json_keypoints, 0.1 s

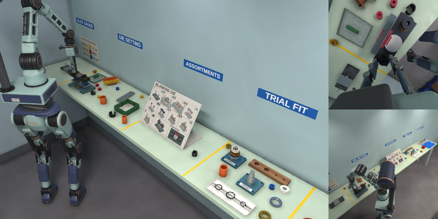R 439 -91 144, 0 0 -100, -99 -16 0, 40. Base. Camera -1578 -991 1089, 84 8 -53, 10 -100 0
{"arm": {"points": [439.0, -91.3, 264.2, 468.8, -86.0, 144.2, 409.3, -96.0, 144.2]}, "base": [0.0, 0.0, 0.000]}

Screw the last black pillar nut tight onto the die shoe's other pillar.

{"arm": {"points": [440.8, -91.2, 264.9, 464.7, -72.8, 144.9, 416.5, -109.2, 144.9]}, "base": [-0.1, 0.0, 0.000]}
